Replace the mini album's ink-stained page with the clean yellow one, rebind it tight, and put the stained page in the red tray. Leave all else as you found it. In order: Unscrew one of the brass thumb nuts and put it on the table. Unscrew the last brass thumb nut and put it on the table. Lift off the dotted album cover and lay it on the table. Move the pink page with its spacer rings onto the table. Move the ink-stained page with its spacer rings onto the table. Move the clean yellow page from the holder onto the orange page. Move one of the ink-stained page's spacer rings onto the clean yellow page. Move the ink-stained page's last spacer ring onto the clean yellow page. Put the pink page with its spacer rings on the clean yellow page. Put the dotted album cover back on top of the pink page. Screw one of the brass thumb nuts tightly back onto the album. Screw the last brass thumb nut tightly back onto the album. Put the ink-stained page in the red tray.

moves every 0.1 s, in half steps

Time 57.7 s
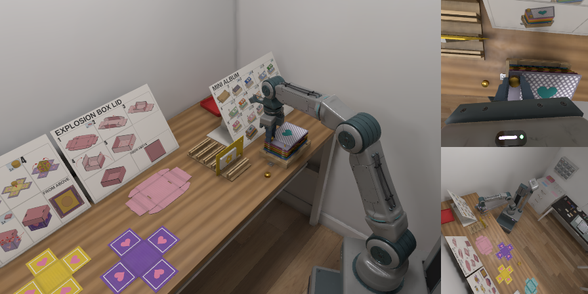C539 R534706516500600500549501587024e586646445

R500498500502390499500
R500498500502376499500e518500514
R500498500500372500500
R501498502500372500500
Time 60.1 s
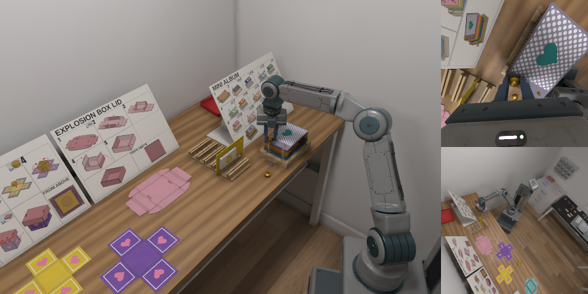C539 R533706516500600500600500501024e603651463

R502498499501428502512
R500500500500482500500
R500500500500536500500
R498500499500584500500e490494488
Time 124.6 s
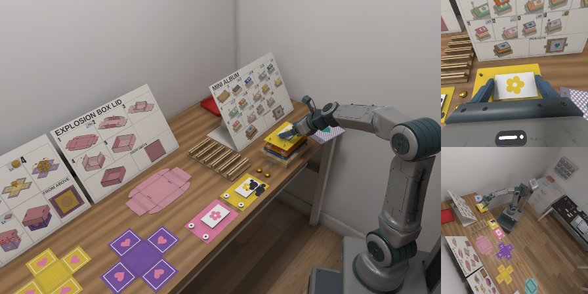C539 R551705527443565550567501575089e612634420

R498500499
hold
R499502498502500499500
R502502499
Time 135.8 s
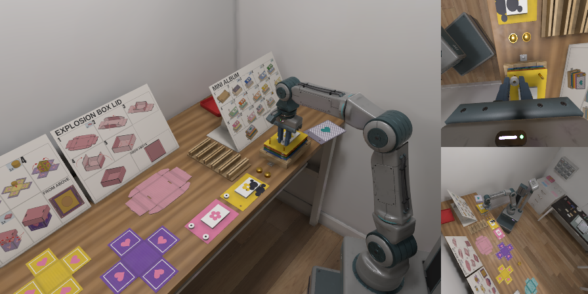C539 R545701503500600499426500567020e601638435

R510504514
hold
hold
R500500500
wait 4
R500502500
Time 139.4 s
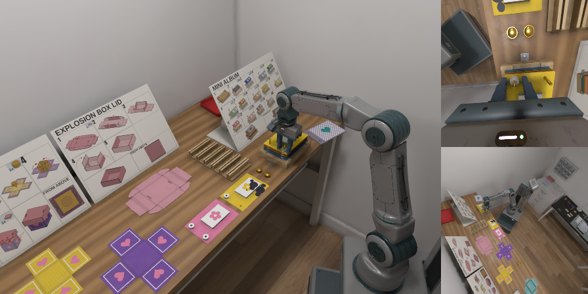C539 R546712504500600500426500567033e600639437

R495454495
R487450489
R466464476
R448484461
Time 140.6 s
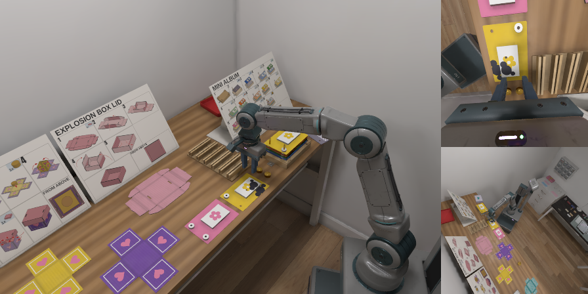C539 R508711475501600500426501567033e585643435

R405532427
R413528435
R437520453
R460514470
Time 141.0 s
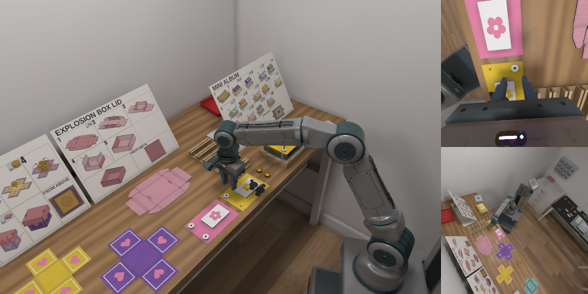C539 R491717462501600500426501567033e574648436

R484506486
hold
hold
hold
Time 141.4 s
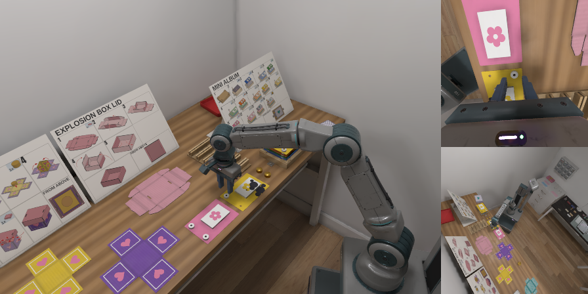C539 R489718460500600500426500567033e572649435

hold
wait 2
R500508500
R502520499
R502536499
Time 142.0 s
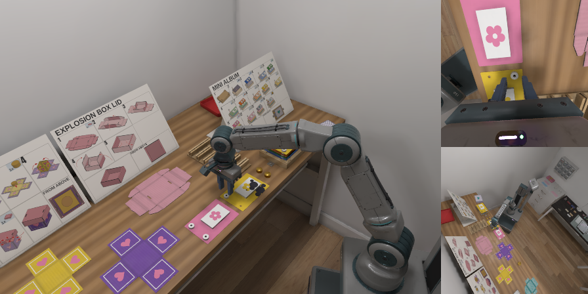C539 R489720460500600500426500567033e572649436

R502542499
R502538499
R502528499
R500514500
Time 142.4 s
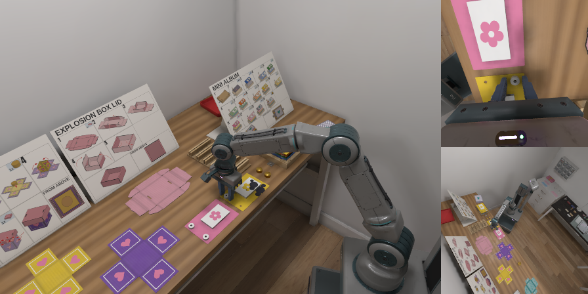C539 R489727460500600500426500567033e572649436

R500506500
hold
R500500500500500500483
hold
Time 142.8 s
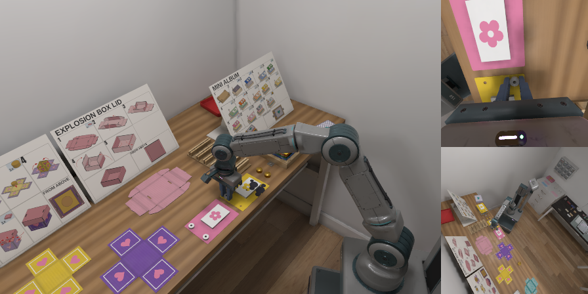C539 R489728460500600500426500567020e571649436

hold
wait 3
R500486500
R502472501
R508458506
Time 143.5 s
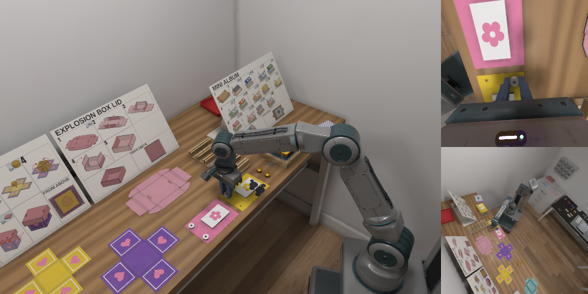C539 R490724460500600500426500567020e572649436

R515456517
R523460529
R533468543
R548470561e533490516
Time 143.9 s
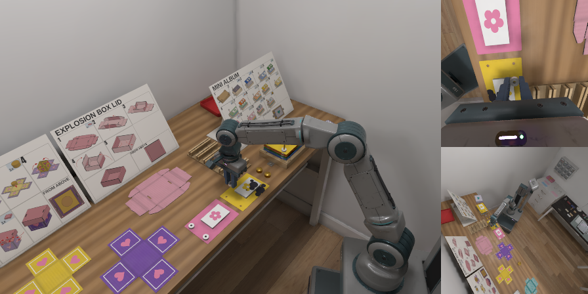C539 R495716467500600500426500567020e575647436

R563470576
R573468590
R578466595
R580464600
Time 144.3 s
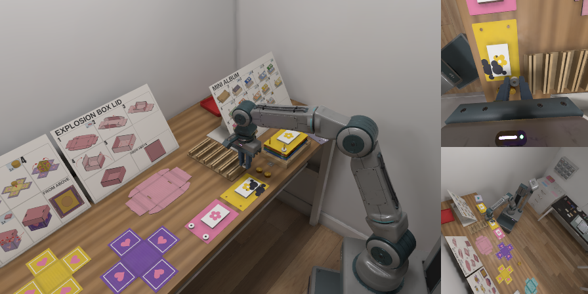C539 R509710485500600500426500567020e583645439

R582464600
R580464600
R579466598
R573474590
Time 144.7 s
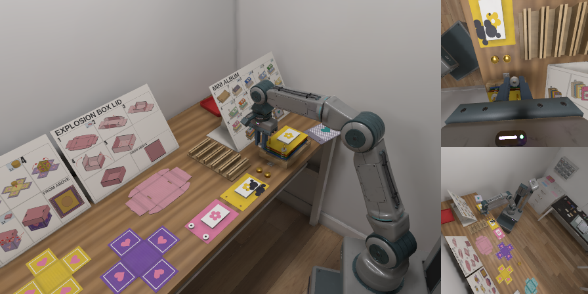C539 R525703505500600500426500567020e588645445

R563482578e520510534
R545494556
R531502537
R513504515
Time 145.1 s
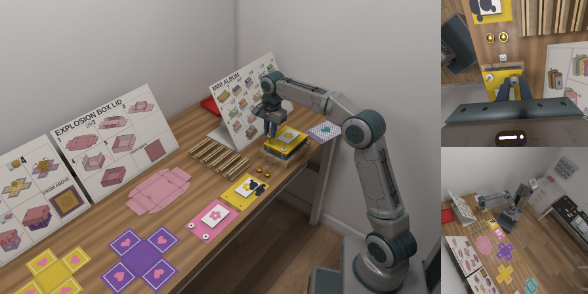C539 R533701515500600499426501567020e591647450

hold
R500502500
hold
R500500500
hold
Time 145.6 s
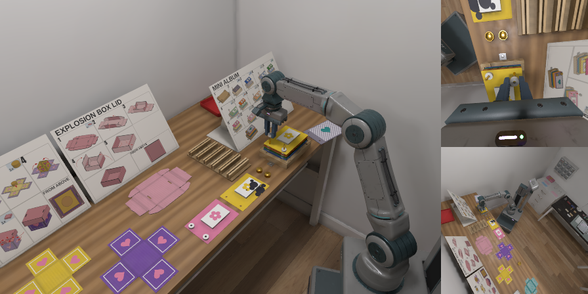C539 R533702516500600500426500567020e591647450

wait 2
R500502500
R499504498
R499506498
R499508498
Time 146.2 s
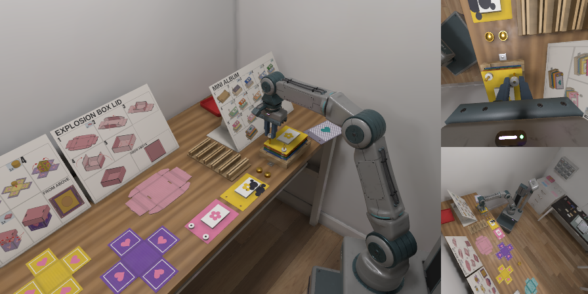C539 R533703516500600500426500567020e591647450

R500510500
R500512500
R501512502
R500512500
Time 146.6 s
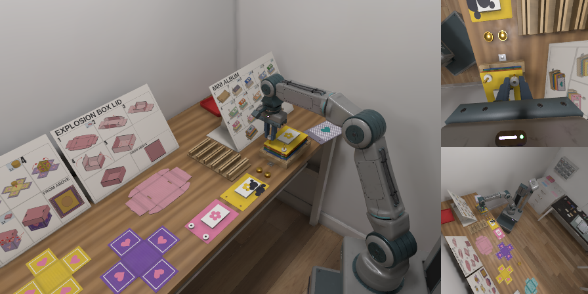C539 R533705516500600500426500567020e591647450

R500510500
R500510500
R500510500
R500512500
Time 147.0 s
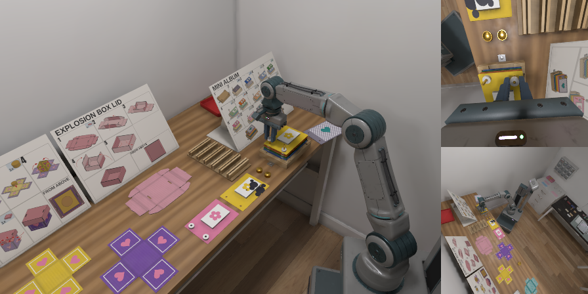C539 R533707516500600500426500567020e591647450

R500512500
R500512500
R500512500
R500510500
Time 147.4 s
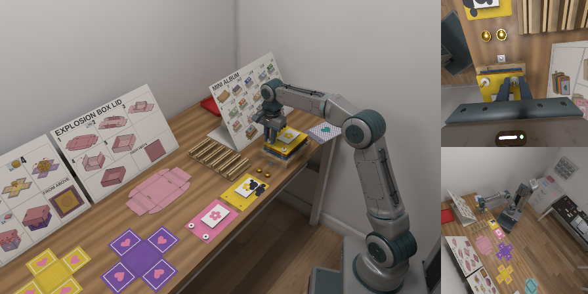C539 R533709516500600500426501567020e591647450

R500510500
R500512500
R500510500
hold
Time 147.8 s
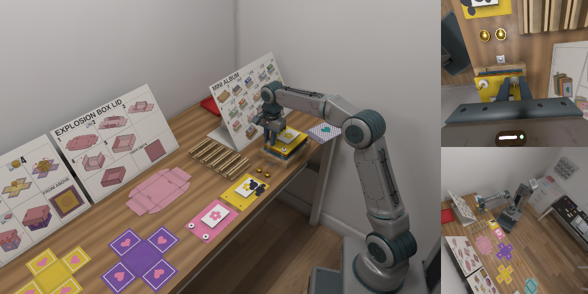C539 R533712516500600500426501567020e591647450

hold
hold
R500500500501500502513
hold
hold
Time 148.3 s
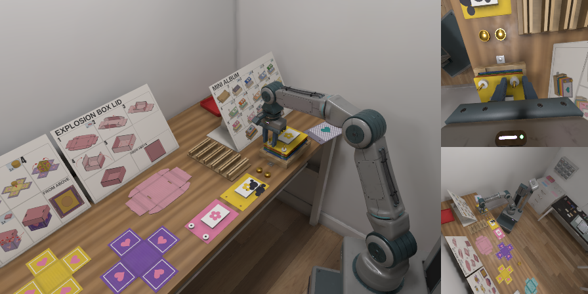C539 R533712516500600500426500567033e592647450

hold
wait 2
R500488500
R500474500500500500536
R499456496
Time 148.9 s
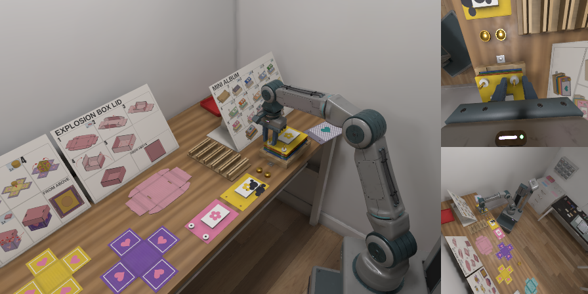C539 R533709516499600500426500567041e592647450

R495450491
R483460476
R467478457
R456494440
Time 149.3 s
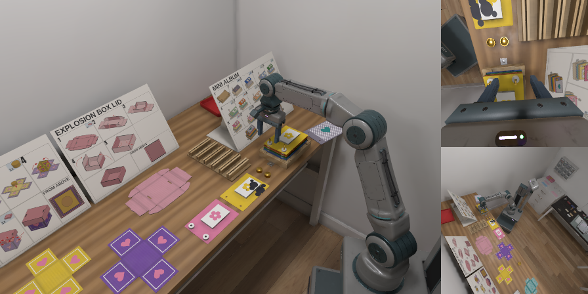C539 R530702511499600500426500567069e591646447

R450502431
R446510424
R442514417
R436516410e487494477
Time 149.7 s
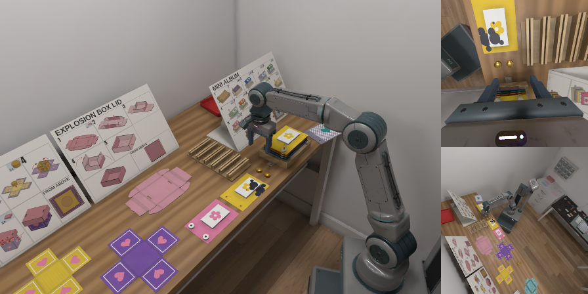C539 R519703496500600500426500567069e588644441

R430518403
R427518400
R425518396
R428518398
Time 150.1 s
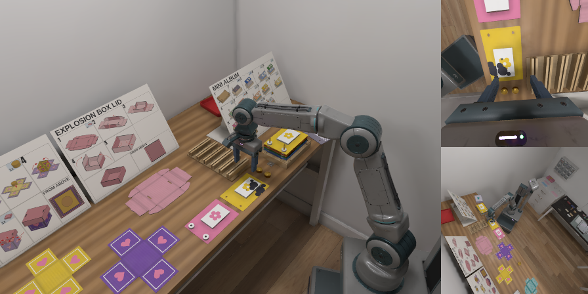C539 R505707476500600500426500567069e584643436

R428518398
R426520398
R426520398
R426518398
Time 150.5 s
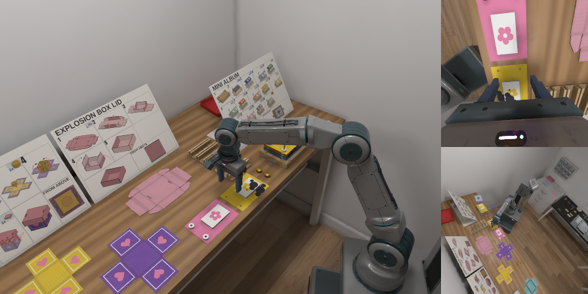C539 R491711455500600500426500567069e576646432

R428518400e446526486
R435518408e449526487
R445516422
R459510443
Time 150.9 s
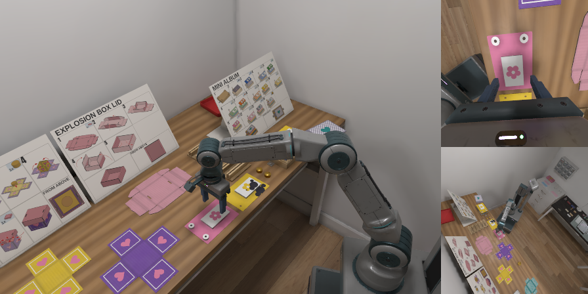C539 R478714436500600500426500567069e566651429

R476506465
R490502486
hold
hold
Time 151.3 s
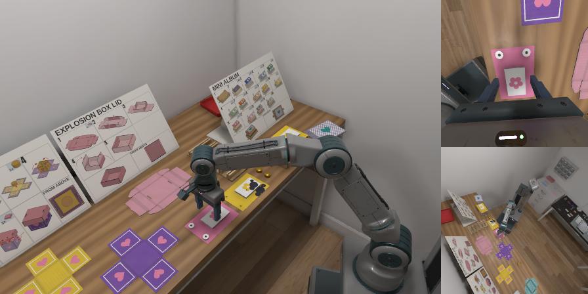C539 R475715431500600500426500567069e563652427

hold
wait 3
R500510500
R500524500499500498500
R500544500
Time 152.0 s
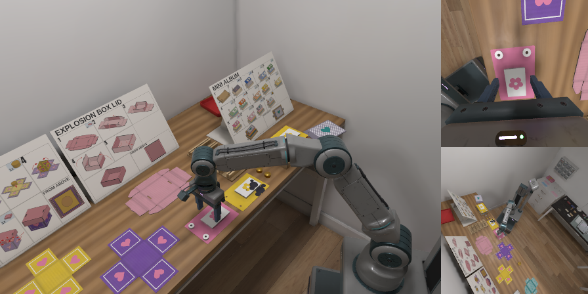C539 R475717432500600500426500567069e562652427

R499554498
R501548498
R502536499
R501518502
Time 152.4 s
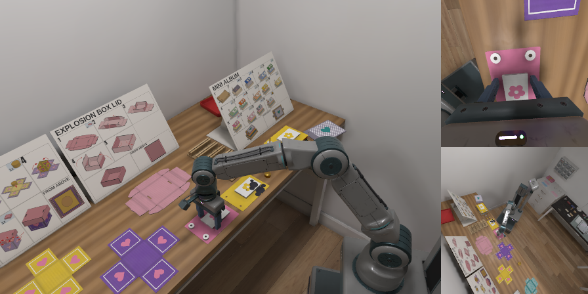C539 R475727431500600500426500567069e561653428

hold
R500500500
R500500500500498500485
hold
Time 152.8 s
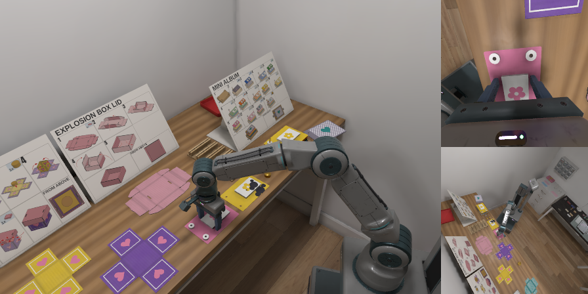C539 R475727431500600500425500567067e561653428

R500500500500500500500
hold
hold
hold
R500500500500500500494
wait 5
R500492500
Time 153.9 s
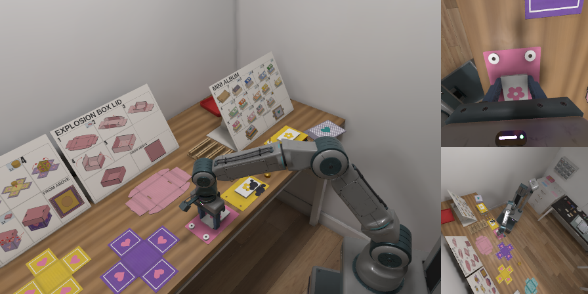C539 R475727431500600500425500567055e561653428

R502482499
R505472503
R508466508
R519470522
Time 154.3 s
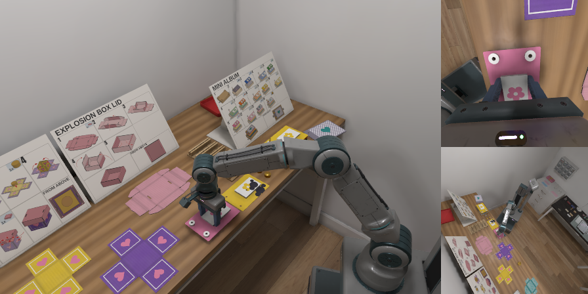C539 R476723432500600500425500567055e562652427

R529476536
R543480550
R552476560e547476518
R559474569
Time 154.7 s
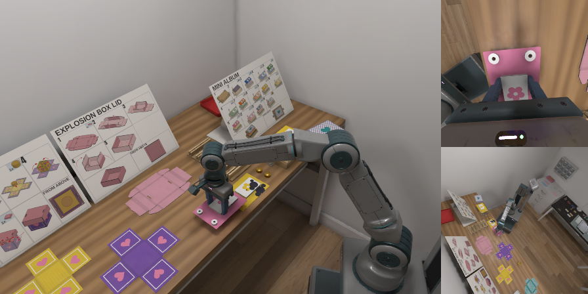C539 R483718441500600500425500567055e570648430

R562472572
R562472572
R564472572
R562474572
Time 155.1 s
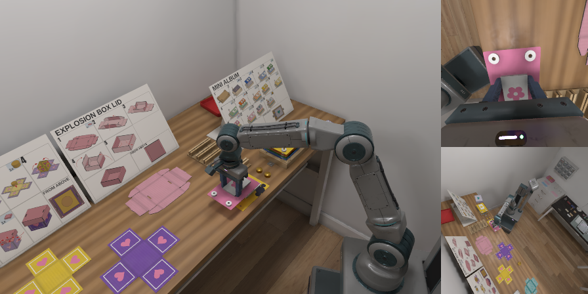C539 R495713456500600500425500567055e579644432

R564474574
R562472574
R562472572
R562472572
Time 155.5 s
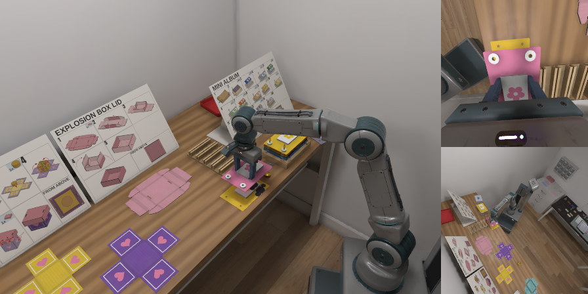C539 R508707471500600500425500567055e587641433

R564474572
R564476574
R562480574
R562486574
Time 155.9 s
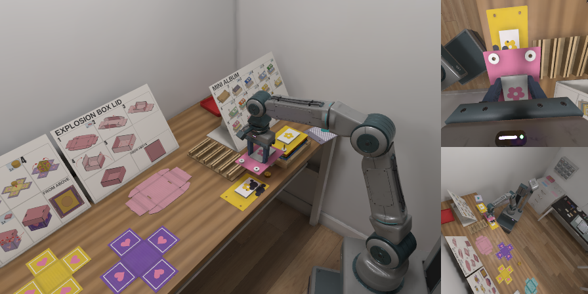C539 R520702486500600500425500567055e591640435

R563492576e523502523
R565496575
R565498575
R564498574
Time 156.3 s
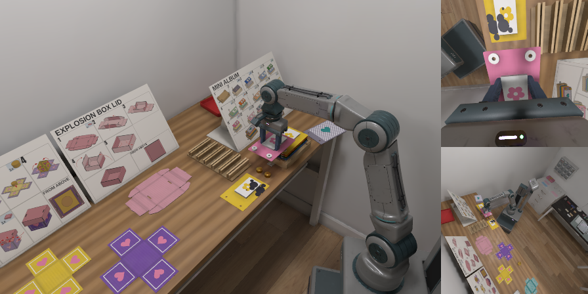C539 R533701501500600500425500567055e595641439

R565500575
R565500575
R562502572
R554500560
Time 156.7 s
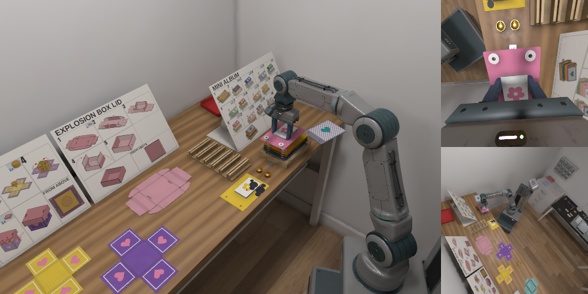C539 R545701516500600500425500567055e597643445

R543500550
R528498534
R519500522
R509500510
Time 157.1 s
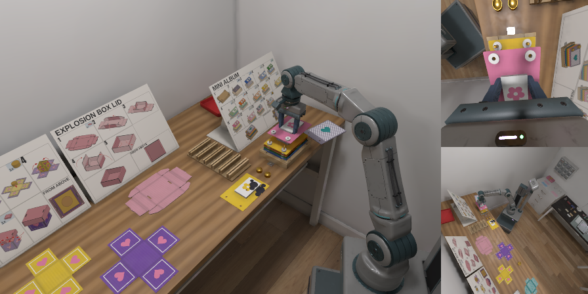C539 R552701524500600500425500567055e598645449

hold
R500500500
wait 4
R497500497
R492500492
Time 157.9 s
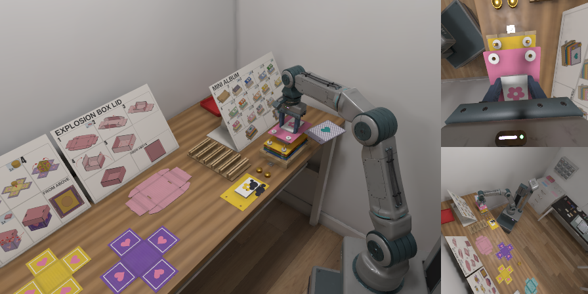C539 R552701524500600500425500567055e598645450

R483502484
R478504479502498499500
R480506481
R488506487
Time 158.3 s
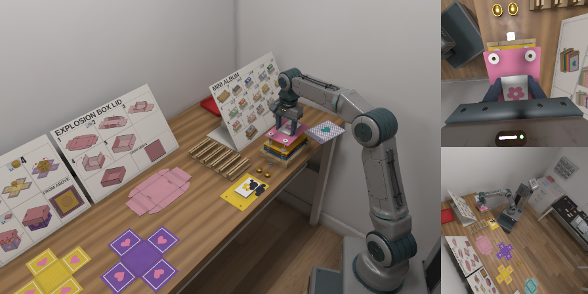C539 R549702521501600501425500566055e597644447

hold
R498502499
hold
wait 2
R500502500
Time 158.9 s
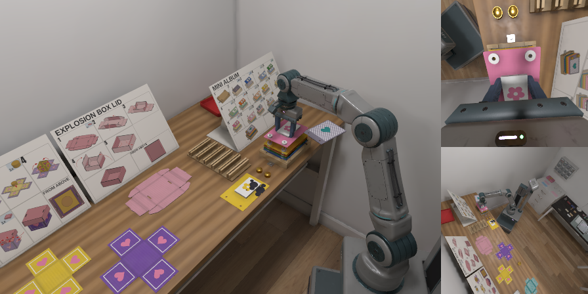C539 R548703520501600501425500566055e597644447

R500504500
R502508499
R502510499
R500510500
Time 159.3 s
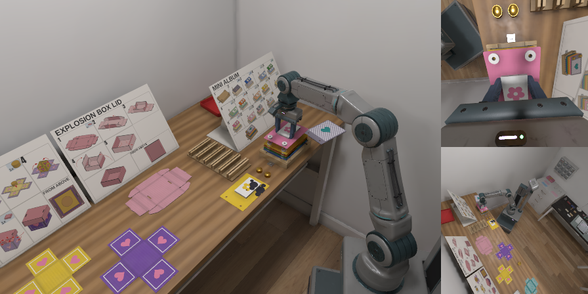C539 R548705520501600501425500566055e597644447

R499510498
R499510498
R500508500501500502500
R500508500
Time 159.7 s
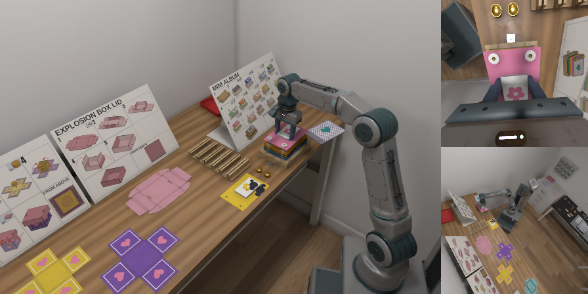C539 R548706520500600501425499566055e597643447

R500510500
R500512500
R500500500
hold
